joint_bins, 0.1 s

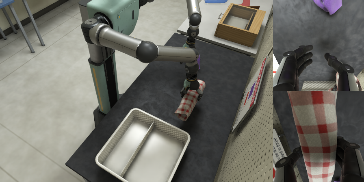R joints 97 11 -117 76 -62 1 -23, 646 -62 161, 21 0 -98, -98 2 -21, 65, tips 0 -46 145, 23 37 147, 0 36 147, -23 36 147. L joints 107 46 -125 113 -58 4 -26, 492 218 172, 3 -12 -99, 100 -1 4, 32, tips 0 26 145, 23 -24 146, 0 -24 147, -23 -24 146. Torso joints 824. Base. Camera 757 -920 1147, -33 56 -76, 86 52 0

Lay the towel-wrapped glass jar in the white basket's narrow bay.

132 139 127 143 128 125 129 101 128 128 128 128 128 128 128 128 128 128 128 128 128 128 128 128 128 128 128 65 128 128 128 128 128 128 128 128 128 128 128 128 128 128 128 128
